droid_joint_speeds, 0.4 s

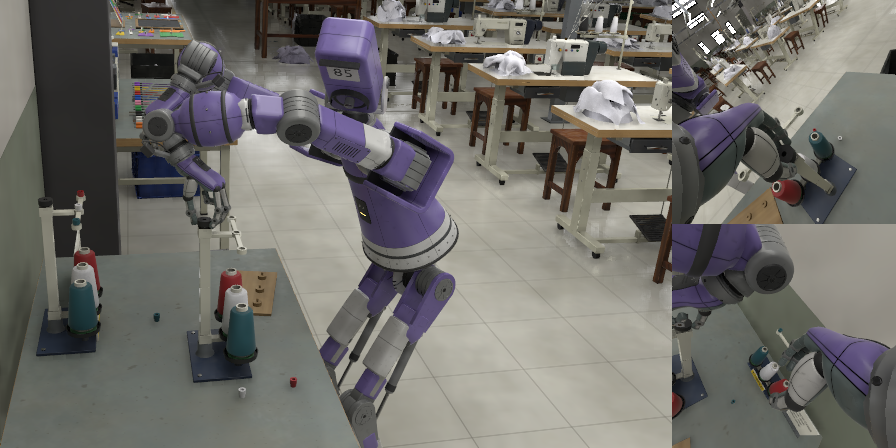R joints 138 41 -79 100 83 -87 48, 540 -110 442, 0 0 -100, 98 20 0, 44, tips 15 17 124, 24 76 126, 6 76 125, -10 40 66. L joints 146 -3 -140 48 136 -115 168, 543 113 341, 4 3 -100, 74 -68 1, 27, tips 15 -26 125, 24 -68 125, 6 -67 126, -10 -40 66. Torso joints 425. Base. Camera 1189 1596 985, -52 -77 -37, -84 53 6

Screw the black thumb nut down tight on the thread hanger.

[0.00, 0.00, 0.00, 0.00, 0.00, 0.00, 0.01, 0.53, 0.000, 0.000, 0.000, 0.000, 0.000, 0.000, 0.000, 0.000, 0.000, 0.000, 0.000, 0.000, 0.09, 0.10, 0.16, 0.34, -0.29, 0.15, -0.23, 0.92, 0.003, -0.036, -0.013, -0.004, 0.013, -0.007, 0.000, 0.014, -0.009, 0.000, 0.000, -0.008, 0.000, 0.000, 0.000, 0.000]
